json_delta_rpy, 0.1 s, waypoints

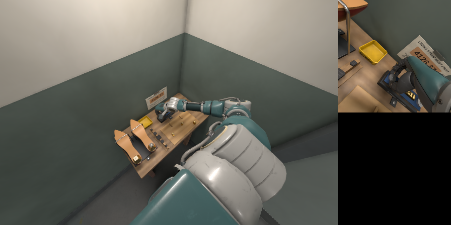R 498 -321 863, 0 0 -100, 99 17 0, 16, tips 14 30 124, 24 62 125, 6 61 125, -10 43 56, -22 42 51. Base. Head -42 55. Camera 106 -54 1580, 42 -38 -82, -67 -74 0

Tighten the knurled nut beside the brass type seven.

{"arm": {"position": {"x": 0.2, "y": -0.1, "z": 0.0}, "rotation": {"roll": -0.3, "pitch": 0.4, "yaw": -4.5}, "grip": 0.03, "thumb": {"thumb_x": 4.4, "thumb_y": 26.9, "thumb_z": -10.0}, "index": {"index_x": -2.9, "index_y": -12.7, "index_z": -4.3}, "middle": {"middle_x": -1.0, "middle_y": -11.9, "middle_z": -5.0}, "ring": {"ring_x": 0.6, "ring_y": -1.3, "ring_z": 0.8}, "little": {"little_x": 0.7, "little_y": -0.8, "little_z": 0.9}}, "base": {"forward": -0.1, "left": -0.1, "turn_left": -0.1}}
